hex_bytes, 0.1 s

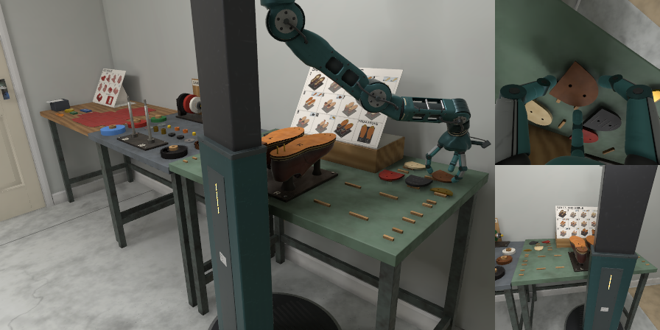R 651 524 1211, -10 99 11, -74 0 -67, 76, tips 0 -46 153, 40 23 152, -40 23 152. Base. Camera 553, -2 35 94, 100 6 0

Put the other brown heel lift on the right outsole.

7FC7FC80D80F80780C7CD800800800800800800800800800800800800
